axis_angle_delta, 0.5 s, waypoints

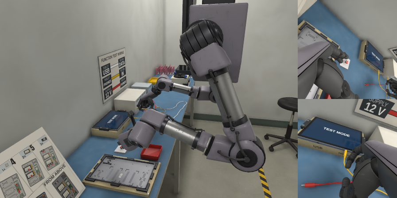R 384 -285 892, -1 28 -96, 98 -20 -7, 10, tips 16 29 108, 22 65 110, 5 43 74, -11 40 66, -27 38 59. L 311 121 985, 4 -97 -23, -81 -17 57, 96, tips 15 12 123, 26 -105 124, 5 -106 125, -16 -106 122, -40 -102 103. Base. Camera 1 882 1440, 28 -89 -35, -96 -28 -3

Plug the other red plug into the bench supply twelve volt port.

right position: 0.0 6.0 -2.8; rotation: 0.02 0.03 1.00 16.1; gripper: 1.0; thumb: 0.0 0.0 0.0; index: 0.0 0.0 0.0; middle: 0.0 0.0 0.0; ring: 0.0 0.0 0.0; little: 0.0 0.0 0.0
left position: 0.0 0.0 0.0; thumb: 0.0 0.0 0.0
base: 0.0 0.0 0.0
